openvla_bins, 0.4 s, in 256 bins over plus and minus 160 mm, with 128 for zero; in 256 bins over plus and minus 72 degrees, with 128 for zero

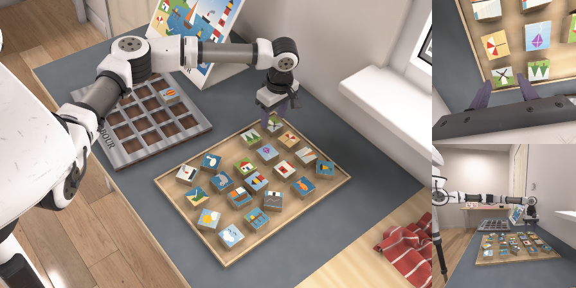R 158 -71 1282, -3 65 76, -78 47 -42, 55. Base. Camera 982, 3 -64 -76

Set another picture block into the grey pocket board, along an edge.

129 138 139 128 128 128 128 128 128 128
